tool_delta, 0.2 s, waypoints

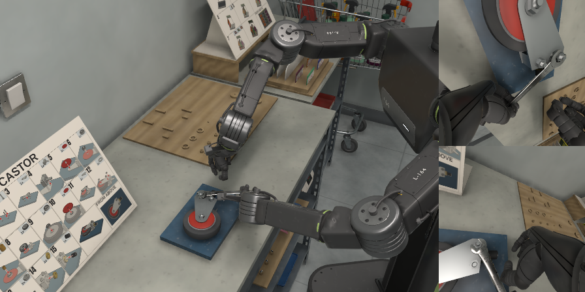R -1 849 963, 7 96 -26, -44 27 86, 10, tips 14 23 91, 14 56 91, 6 36 62, -8 34 56, -18 33 50. L 70 871 948, 0 0 100, 0 -100 0, 0, tips 15 -45 100, 20 -48 105, 6 -41 104, -8 -36 47, -18 -35 43. Base. Camera 938, 0 61 79, 100 0 0

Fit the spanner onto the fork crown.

R500499500500500500501t500499499i500500500m500500500r500499499l500500500 L501499499501505501500t502484490i498512495m498508495r500500500l500500500 B500500500
